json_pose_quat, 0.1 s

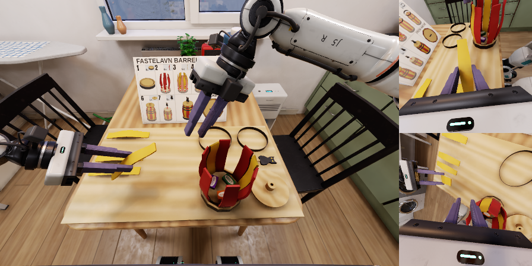R 410 10 249, -18 43 -89, 26 -85 -46, 30. L 384 218 139, 27 -74 -62, -95 -31 -4, 38. Base. Head 0 49. Camera 148 0 538, 66 0 -75, 0 -100 0
{"right": {"position": [0.410, 0.010, 0.249], "rotation": [0.231, -0.960, -0.147, 0.057], "gripper": 0.030}, "left": {"position": [0.384, 0.218, 0.139], "rotation": [0.241, 0.724, -0.535, 0.362], "gripper": 0.038}, "base": [0.000, 0.000, 0.000], "head": [-0.002, 0.850]}

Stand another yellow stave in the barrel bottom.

{"right": {"position": [0.427, 0.048, 0.252], "rotation": [0.293, -0.936, -0.181, 0.068]}, "left": {"position": [0.392, 0.192, 0.156], "rotation": [0.268, 0.716, -0.488, 0.421], "gripper": 0.000}, "head": [-0.005, 0.850]}
